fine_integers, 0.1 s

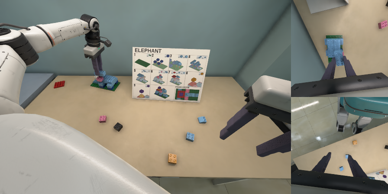R 349 -120 233, 0 0 -100, 0 100 0, 70. L 492 583 128, -7 15 -99, -93 -36 1, 30. Base. Head 30 47. Camera 139 40 503, 60 34 -73, 50 -87 0
34944,-11971,23331,8,31405,42,7013,49172,58320,12751,-25117,17285,2173,3048,0,0,0,5243,8127

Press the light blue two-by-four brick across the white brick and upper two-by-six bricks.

34949,-11972,23326,8,31414,40,7013,50421,61692,12849,-24035,18453,2153,0,10,2,-4,5238,8127
